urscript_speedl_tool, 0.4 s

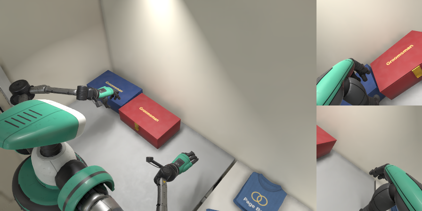R 111 1060 609, 25 93 28, 63 -37 68, 96, tips 15 -12 123, 21 104 125, 4 106 125, -12 107 122, -28 105 102. L -265 990 964, 17 97 18, -70 25 -67, 50, tips 17 -14 124, 17 -89 128, 4 -70 119, -11 -54 109, -23 -41 90. Base. Camera 1205, -1 73 69, 100 1 0

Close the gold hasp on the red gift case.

speedl(in_tool([0.000, 0.000, 0.000, 0.00, 0.00, 0.00]), a=5) # right
rq_move(0) # right
set_thumb([0.000, 0.000, 0.000]) # right
set_index([0.000, 0.000, 0.000]) # right
set_middle([0.000, 0.000, 0.000]) # right
set_ring([0.000, 0.000, 0.000]) # right
set_little([0.000, 0.000, 0.000]) # right
speedl(in_tool([0.000, 0.000, 0.000, 0.00, 0.00, 0.00]), a=5) # left
rq_move(0) # left
set_thumb([-0.001, 0.017, -0.004]) # left
set_index([0.005, -0.014, -0.004]) # left
set_middle([-0.001, -0.032, 0.001]) # left
set_ring([0.000, -0.058, 0.003]) # left
set_little([-0.005, -0.098, -0.003]) # left
set_base([0.000, 0.000, 0.000])
